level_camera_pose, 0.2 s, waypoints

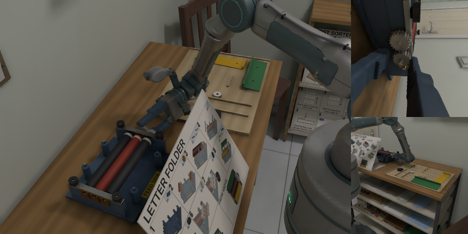R -124 740 830, -69 13 -71, -30 -95 13, 38. Base. Camera 816, -2 65 76, 100 3 0
R469685457431513429470405513038 B500500500

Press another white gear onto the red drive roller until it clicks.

R469685458
